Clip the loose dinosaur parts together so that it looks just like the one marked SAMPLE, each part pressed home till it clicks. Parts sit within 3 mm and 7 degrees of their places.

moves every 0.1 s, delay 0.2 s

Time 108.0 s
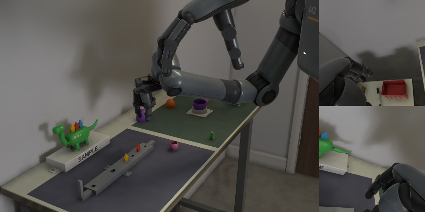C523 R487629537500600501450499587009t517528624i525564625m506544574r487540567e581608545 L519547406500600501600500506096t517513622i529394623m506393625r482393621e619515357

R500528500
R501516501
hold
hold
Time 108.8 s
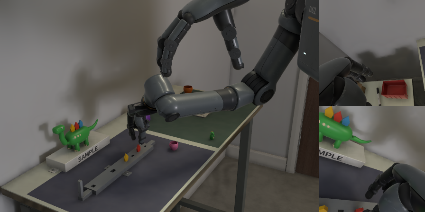C523 R485644535500600500450499587009t517528624i525564625m506544574r487540567e582608546 L519547406500600501600500506096t517513622i529394623m506393625r482393621e619515357

R501511500
R501508500
R500506500
hold
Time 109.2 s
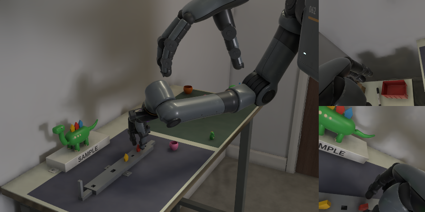C523 R486649535500600500450500587009t517528624i525564625m506544574r487540567e583609546 L519547406500600501600500506096t517513622i529394623m506393625r482393621e619515357

hold
hold
Rt500506500i499494500
hold
Rt500506500i499493500
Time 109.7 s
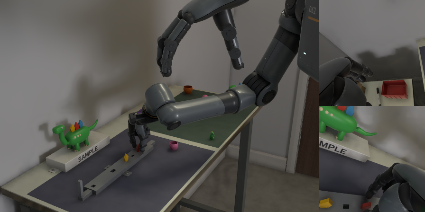C523 R486650535500600500450500587008t517529624i525564625m506544574r487540567e583609546 L519547406500600501600500506096t517513622i529394623m506393625r482393621e619515357

Rt500506500i499493500
Rt500505500i499493500
Rt500506499i499493499
R500499500t500502499
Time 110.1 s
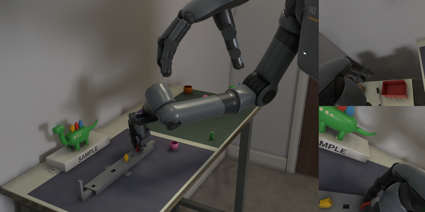C523 R486650535500600500450500587000t517536624i524556626m506544574r487540567e583609546 L519547406500600501600500506096t517513622i529394623m506393625r482393621e619515357

R500497500t501506498i500492497m500500499r500500499
R500495500t501509497i499490496m500500497r500500497
R500493500i499492496
R500489500t502511497i499491497m500500497r500500497
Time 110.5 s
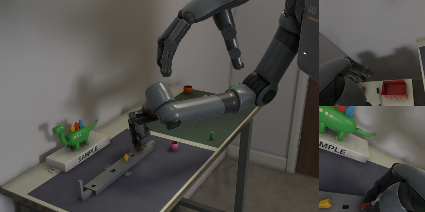C523 R486649535500600500450500587000t516536624i524553625m506544573r487540566e583609546 L519547406500600501600500506096t517513622i529394623m506393625r482393621e619515357

R500482500m500500497r500500497
R500472501m500500497r500500497
R500460501500501500500e492496503
R504454505t503508498i499490496m500500497r500500497
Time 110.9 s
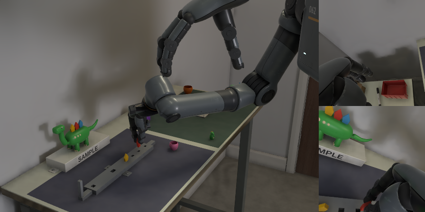C523 R486641535500600500450500587000t516538624i524554626m506544569r487540562e582608546 L519547406500600501600500506096t517513622i529394623m506393625r482393621e619515357

R511455514
R521466525
R530484535m500500497r500501498
R535495541500500500500
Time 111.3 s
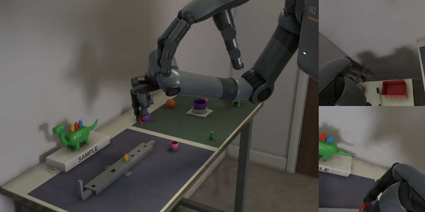C523 R491623540499600500450500587000t516537624i524553625m506544567r487540559e583608550 L518547406500600501600500506096t517513622i529394623m506393625r482393621e619515357

R536499541e540503525
R536500541m500501499r500501499e541500524
R536500542e543498521
R536501542e544496517
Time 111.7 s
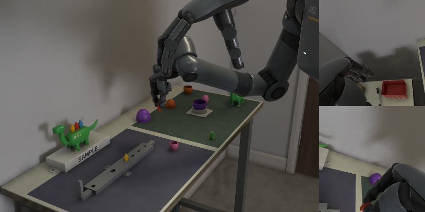C523 R507621558499600499450500587000t516537624i524553625m506544564r487541558e600609560 L519547406500600501600500506096t517513622i529394623m506393625r482393621e619515357

R536500541e545494515
R536500540e545491512
R537500541e546489509
R536500541e545487505
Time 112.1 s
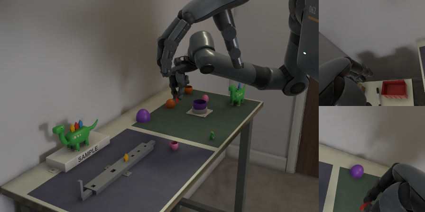C523 R523621576499600499449500586000t516537624i524553625m506545564r487542557e621606567 L519547406500600501600500506096t517513622i529394623m506393625r482393621e619515357

R536500541e543485502
R536500541e541484499
R537500541e540484496
R537500541e537483494
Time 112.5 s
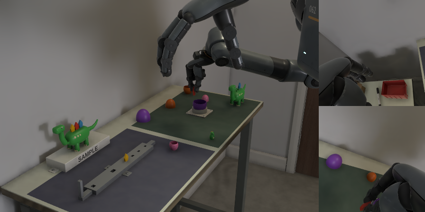C523 R539621594499600499449500586000t516537624i524553625m506545564r487542557e640600568 L519547406500600501600500506096t517513622i529394623m506393625r482393621e619515357

R537500541e533483493
R537500541e530483493
R537500540
R537500540
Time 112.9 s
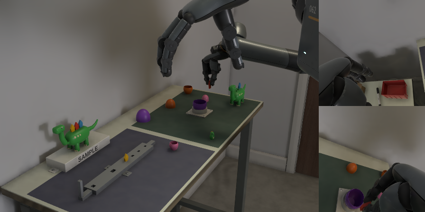C523 R555621612499600499449500586000t516537624i524553625m506545564r487542557e655592565 L519547406500600501600500506096t517513622i529394623m506393625r482393621e619515357

R537500540
R537500540
R536500540e510493495
R536503539e504500494
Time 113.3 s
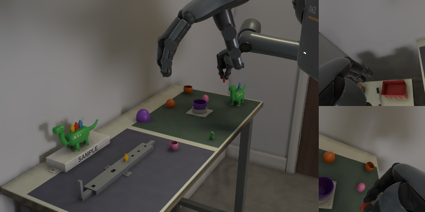C523 R572621629499600499449500586000t516537624i524553625m506545564r487542557e663585563 L519547406500600501600500506096t517513622i529394623m506393625r482393621e619515357

R533511536500500500500e503499496
R525517527e502499498
R513521513
R504518503
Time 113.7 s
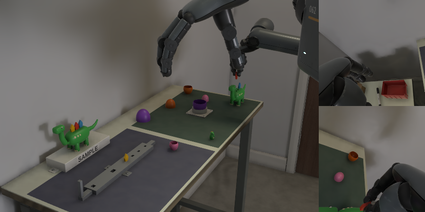C523 R585626645498600499449500586000t516537624i524553625m506545564r487542557e665584561 L519547406500600501600500506096t517513622i529394623m506393625r482393621e619515357

R500508500
Rt504509497r500501499
hold
hold
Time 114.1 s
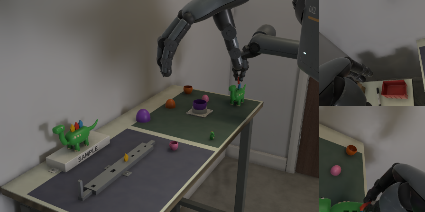C523 R586630646498600499449500586000t516537624i524553625m506545564r486542557e664586560 L519547406500600501600500506096t517513622i529394623m506393625r482393621e619515357

R500506498502502503500
R500511496504503505500
R500510497503502503500
R499507499501501501500
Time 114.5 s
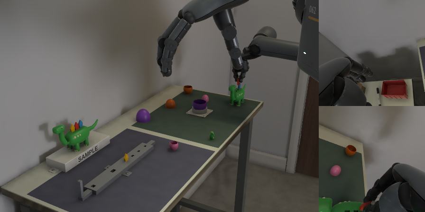C523 R586633645495600502451495587000t517537624i524553625m506545564r486543556e664588556 L519547407500600501600500506096t517513622i529394623m506393625r482393621e619515357

R500505500
R500504500
R500503500
hold
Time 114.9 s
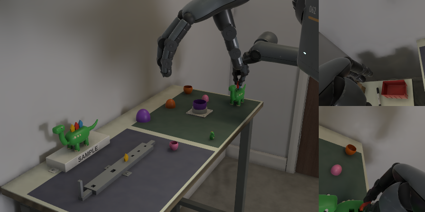C523 R586635645494600503452494588000t517537624i524553625m506545564r486543556e663589555 L519547406500600501600500506096t517513622i529394623m506393625r482393621e619515357

hold
R501501500501497501500
R501502501501495501500
R501502501501497501500
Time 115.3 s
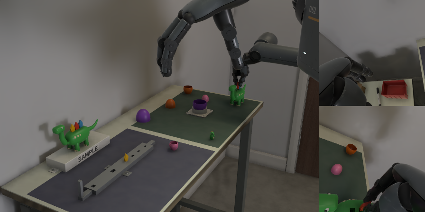C523 R586636645493600504450493587000t517537624i524553625m506545564r486543556e663589555 L519547406500600501600500506096t517513622i529394623m506393625r482393621e619515357

R500501500
R500501500500499500500
R500501500
R500501500
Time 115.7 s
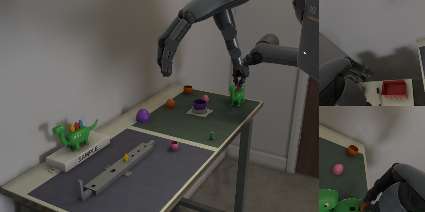C523 R586636645492600504448492585000t517537624i524553625m506545564r486543556e664588555 L519547406500600501600500506096t517513622i529394623m506393625r482393621e619515357

R500502500
R500502500
R500502500
R500502500
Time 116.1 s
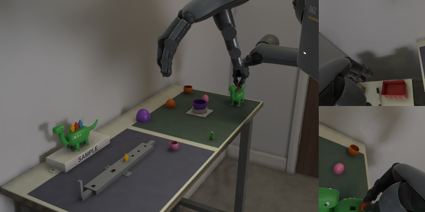C523 R586637645492600504447492585000t517537624i524553625m506545564r486543556e664589555 L519547406500600501600500506096t517513622i529394623m506393625r482393621e619515357

R500502500
hold
R500501500
hold
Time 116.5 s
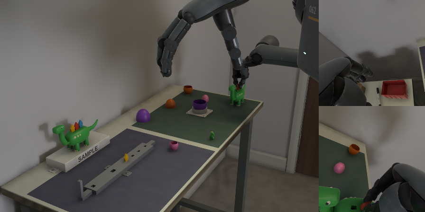C523 R586638645492600504447492585000t517537624i524553625m506545564r486543556e664589555 L519547406500600501600500506096t517513622i529394623m506393625r482393621e619515357

hold
Rt501507498i499493497
Rt501502499i500498499
Rt500499500i500501500
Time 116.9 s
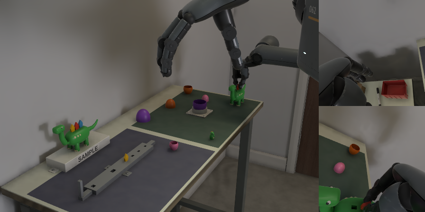C523 R586638645492600504447492585000t517537624i524553625m506545564r486543556e664589555 L519547406500600501600500506096t517513622i529394623m506393625r482393621e619515357

Rt500498500i500501500
Rt500498500i500502500
Rt500497500i500502500
Rt501495500i501507500m500500502r500499502
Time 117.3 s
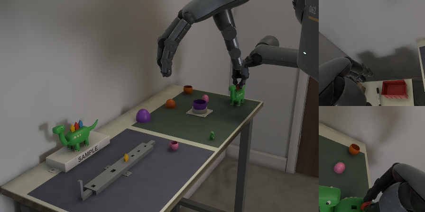C523 R586638645492600504447492585000t516535624i524555626m506545564r486543556e664589555 L519547406500600501600500506096t517513622i529394623m506393625r482393621e619515357

Rt501492500i501509500m500499505r500499505
Rt501495500m500498507
Rt500497500m500499507r500499505
Ri500501500m500500506r500499505
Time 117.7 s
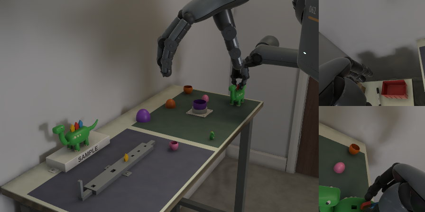C523 R586638645492600504447492585008t517529624i525563625m506544568r487542560e664589555 L519547406500600501600500506096t517513622i529394623m506393625r482393621e619515357

Rr500499505
Rr500499504
Rm500500501
Rm500500501
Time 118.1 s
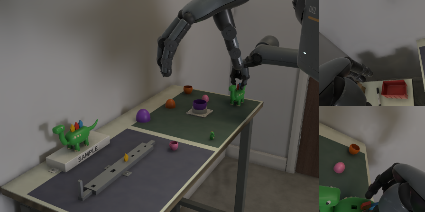C523 R586638645492600504447492585010t517528624i525565625m506544574r487541566e664589555 L519547406500600501600500506096t517513622i529394623m506393625r482393621e619515357

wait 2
R500494500
R500488500
R500484500
R498482498
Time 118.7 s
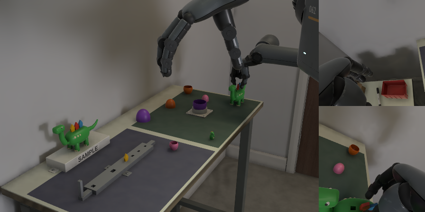C523 R586636645492600504448492585010t517528624i525565625m506544575r487540567e664588555 L519547406500600501600500506096t517513622i529394623m506393625r482393621e619515357

R492478491500501500500
R484476483
R474484472
R466494462499500499500
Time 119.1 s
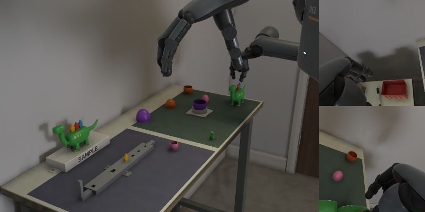C523 R583626641492600504448492585010t517528624i525565625m506544575r487540567e665587555 L519547406500600501600500506096t517513622i529394623m506393625r482393621e619515357

R463499458
R463500459e487513498
R463500459499500499500e488509504
R463500459e484512504
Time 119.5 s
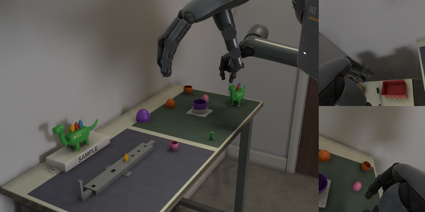C523 R567625624493600504448493585010t517528624i525565625m506544575r487540567e660593553 L519547406500600501600500506096t517513622i529394623m506393625r482393621e619515357

R463501459e479515501
R463501458e475517501
R464500459499500499500e472517501
R463500458e468518501
